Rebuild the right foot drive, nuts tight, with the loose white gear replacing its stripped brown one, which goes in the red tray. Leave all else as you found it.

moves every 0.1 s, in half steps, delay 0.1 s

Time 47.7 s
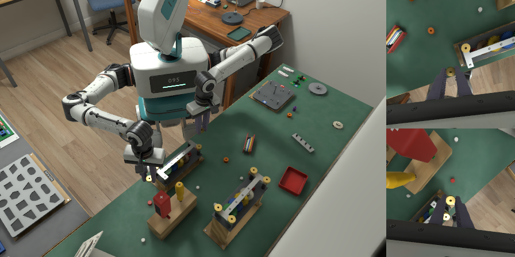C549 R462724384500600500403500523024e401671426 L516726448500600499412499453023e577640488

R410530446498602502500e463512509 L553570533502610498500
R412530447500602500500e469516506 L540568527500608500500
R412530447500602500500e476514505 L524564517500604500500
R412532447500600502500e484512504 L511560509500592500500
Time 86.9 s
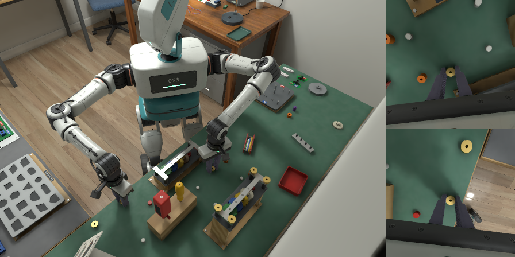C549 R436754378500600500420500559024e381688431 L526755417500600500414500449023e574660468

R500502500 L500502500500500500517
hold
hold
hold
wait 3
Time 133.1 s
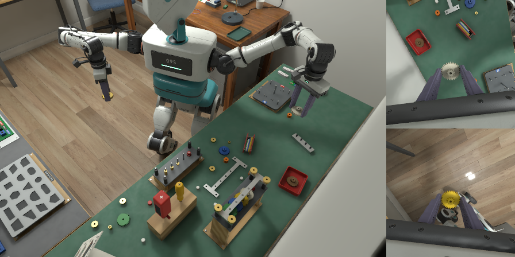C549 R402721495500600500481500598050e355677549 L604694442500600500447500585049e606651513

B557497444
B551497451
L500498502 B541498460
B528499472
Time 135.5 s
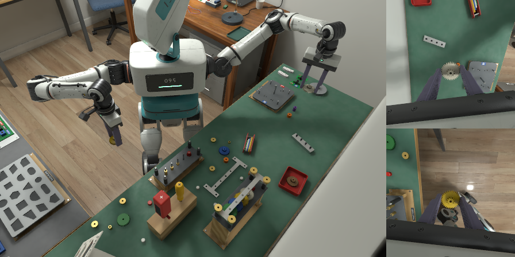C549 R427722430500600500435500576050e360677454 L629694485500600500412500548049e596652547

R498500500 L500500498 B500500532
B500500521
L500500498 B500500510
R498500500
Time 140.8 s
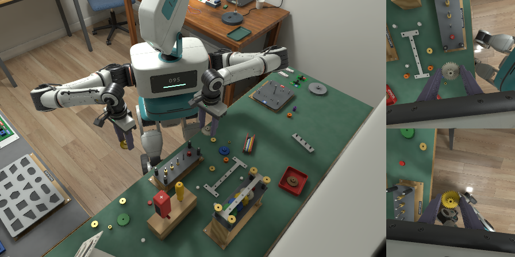C549 R437722425500600500427500568050e368676443 L519718440500600500428500569049e584655479

L446510459
L439514454
L435516450
L439514452
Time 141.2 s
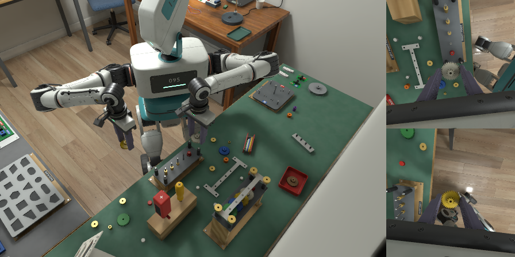C549 R437722425500600500427500568050e368676443 L507720431500600501427500569049e573655470

L446514459
L460520469
L473528479
L486528488e487506492
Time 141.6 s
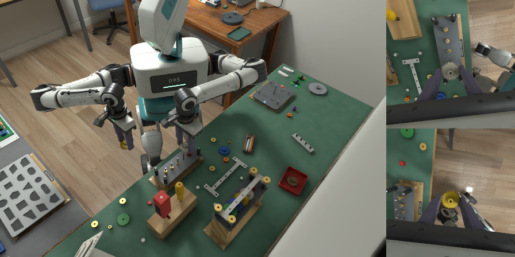C549 R437722425500600500427500568050e368676443 L496724423500600500427500569049e561658463

L493524495
L498512498
hold
hold
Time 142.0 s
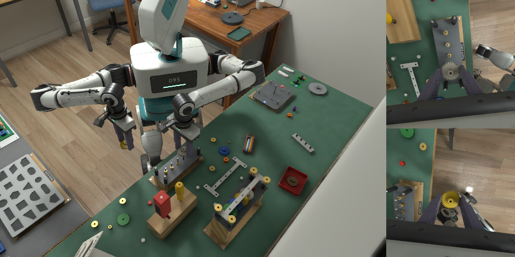C549 R437722425500600500427500568050e368676443 L495729422500600500427500569049e559659461

L500500502
hold
L500504500
L500510500
L500514500
L500514500500502500500
L500516500
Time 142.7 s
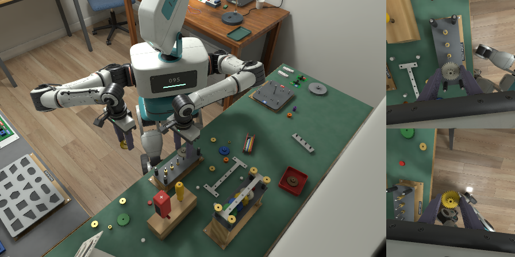C549 R437722425500600500427500568050e368676443 L495730422500600500427500569049e559660461

L500520500
L500524500
L500528500
L500530500
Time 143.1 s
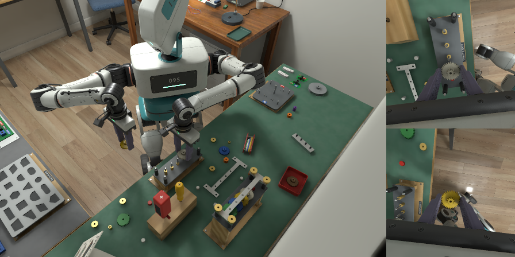C549 R437722425500600500427500568050e368676443 L495735422500600500428500569049e559662460

L500530500
L500526500
L500522500
L500514500
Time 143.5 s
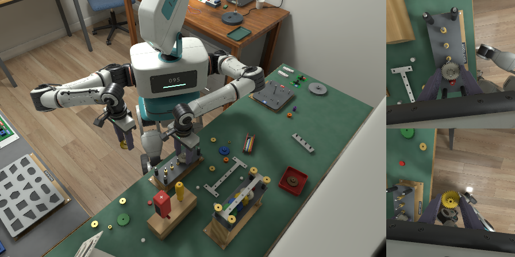C549 R437722425500600500427500568050e368676443 L495741422500600500428500569049e560665459

hold
hold
R504500499 L500502500500500500514
R508500499
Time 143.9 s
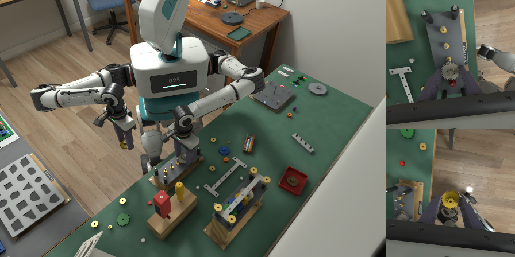C549 R437722425500600500427500568050e368676443 L495743422500600500428500569049e560665459

R512500496
R514500496 L500498500
R520500497 L500486500
R524500497 L500470500
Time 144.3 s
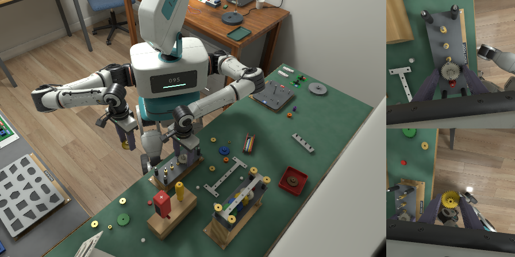C549 R440722425500600500427500568050e369676441 L495743422500600500428500569063e560665459

R529502494500502500500 L500452500
R535502493 L502438502
R543500492 L513428508
R551500491 L529428518
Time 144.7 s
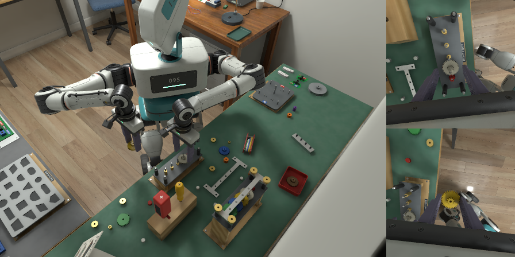C549 R446722424500600500428500569050e375674437 L495733422500600500428500569063e560661460

R557500488 L555452533
R563502487 L577482546e573486545
R577502486 L586500551e581496550
R589502484 L586508551e582506552
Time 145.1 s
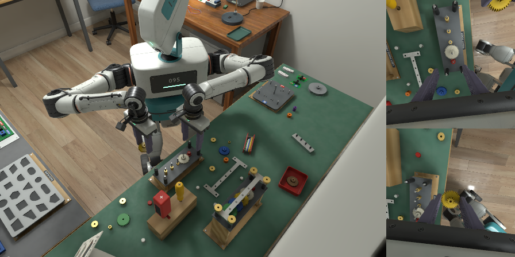C549 R458722421500600500428500569050e386672431 L506723429500600499428500569063e570656468

R590502482500502500500 L584516551e578514554
R584502483 L584524551e574520557
R573502486 L581532550
R563504489 L577538546
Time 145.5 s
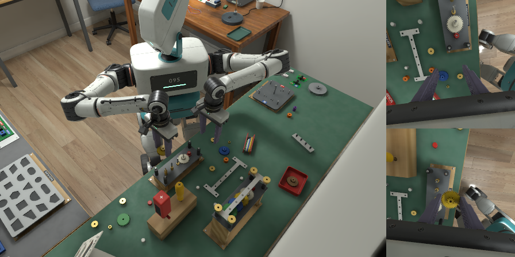C549 R477722418499600501428499570050e404670426 L524726440500600499428500569063e588659480

R547514492498502498500 L568542541
R533522491 L562542538
R518524496 L553538533
R508522499 L546536528
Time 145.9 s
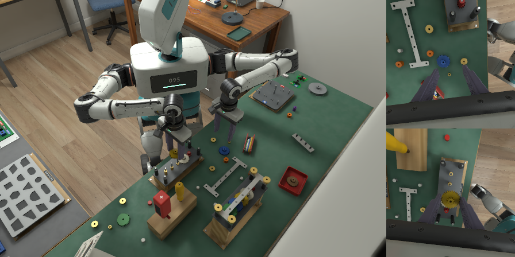C549 R488725416500600500429500570050e414670424 L539735449499600499428500569063e601667493

R502514500 L533536522
L522536513e513514520
L511532507
L504526503
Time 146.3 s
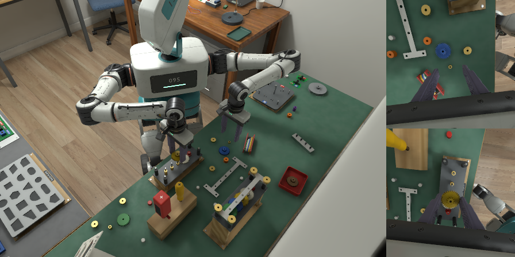C549 R489728416500600500429500570050e415672424 L547743454500600500428500569063e606673501

L502514502
hold
hold
R500506500 L500512498
